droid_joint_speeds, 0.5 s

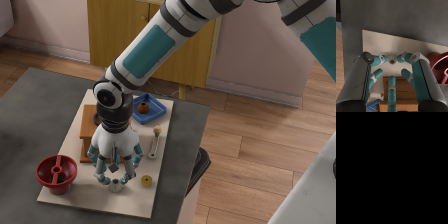R joints -16 42 105 0 33 29, 559 147 77, 0 0 -100, 97 -22 0, 48, tips 0 -32 147, 31 -10 147, 19 26 146, -19 26 146, -30 -10 147. Torso joints 863. Camera 68 660 868, 43 -63 -65, -78 -62 7

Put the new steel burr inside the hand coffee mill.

[0.00, 0.03, -0.01, 0.00, -0.02, 0.00, 0.70, 0.000, 0.000, 0.000, 0.000, 0.000, 0.000, 0.000, 0.000, 0.000, 0.000, 0.000, 0.000, 0.000, 0.000, 0.000, 0.000]
